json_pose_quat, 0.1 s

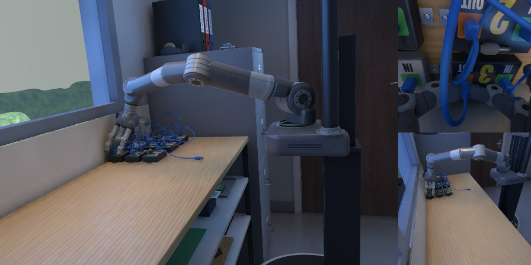R 828 37 46, 28 11 -95, -6 99 10, 6, tips 0 -15 157, 30 97 176, 0 14 159, -30 94 176. Base. Camera -12 1330 378, 33 -92 -19, -94 -32 -9
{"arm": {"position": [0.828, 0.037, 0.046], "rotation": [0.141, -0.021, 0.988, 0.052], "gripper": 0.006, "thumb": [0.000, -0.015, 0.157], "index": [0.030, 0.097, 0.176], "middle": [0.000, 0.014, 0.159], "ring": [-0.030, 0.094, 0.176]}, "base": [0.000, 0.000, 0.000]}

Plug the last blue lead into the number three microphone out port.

{"arm": {"position": [0.828, 0.038, 0.042], "rotation": [0.140, -0.021, 0.989, 0.053], "gripper": 0.000, "thumb": [0.000, 0.007, 0.141], "index": [0.030, 0.098, 0.176], "middle": [0.000, -0.021, 0.132]}, "base": [0.000, 0.000, 0.001]}
